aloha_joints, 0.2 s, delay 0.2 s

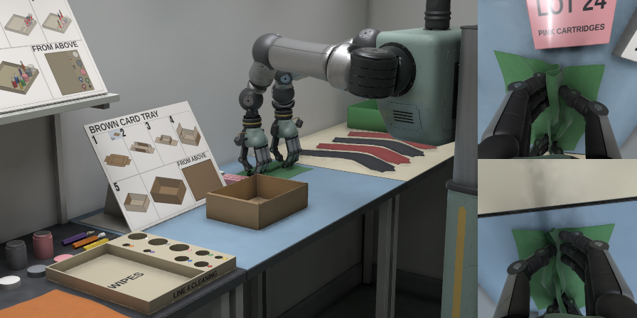R joints 95 -1 -126 47 -66 29 -48, 664 -82 18, -3 -1 -100, -99 -17 3, 4, tips 0 -11 144, 23 12 146, 0 11 147, -23 12 146. L joints 97 2 -127 56 -64 28 -23, 641 80 17, -5 0 -100, 98 17 -5, 3, tips 0 11 143, 23 -9 146, 0 -10 146, -23 -9 146. Torso joints 685. Base. Camera -1010 1658 646, 71 -65 -25, -68 -74 -1
[1.699, 0.042, -2.209, 0.980, -1.120, 0.488, -0.402, 0.02, 0.000, 0.011, 0.143, 0.023, -0.009, 0.146, 0.000, -0.010, 0.146, -0.023, -0.009, 0.146, 1.659, -0.010, -2.205, 0.822, -1.159, 0.499, -0.839, 0.03, 0.000, -0.011, 0.144, 0.023, 0.012, 0.146, 0.000, 0.011, 0.147, -0.023, 0.012, 0.146, 0.685, 0.000, 0.000, 0.000]

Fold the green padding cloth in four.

[1.699, 0.047, -2.204, 0.995, -1.120, 0.479, -0.395, 0.00, 0.000, 0.004, 0.141, 0.023, -0.005, 0.145, 0.000, -0.004, 0.145, -0.023, -0.005, 0.145, 1.658, -0.013, -2.209, 0.816, -1.167, 0.514, -0.846, 0.00, 0.000, -0.002, 0.141, 0.023, 0.007, 0.145, 0.000, 0.005, 0.145, -0.023, 0.007, 0.145, 0.685, 0.000, 0.000, 0.000]
